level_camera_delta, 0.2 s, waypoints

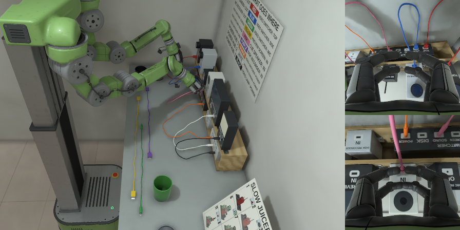R 249 908 1220, 79 62 5, -7 0 100, 6, tips 18 -11 130, 18 12 130, -18 6 129, -18 -5 129. L 122 882 1419, 47 88 -5, 9 0 100, 10, tips 19 13 131, 18 -13 131, -18 -12 130, -18 12 130. Base. Camera 1070, 6 68 73, 100 -9 0

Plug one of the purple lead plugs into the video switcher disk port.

R507501500500500500494t500508496i499487492m500492495r500509494 L500500500500500499501i500500500m500500500r500500500 B500500500
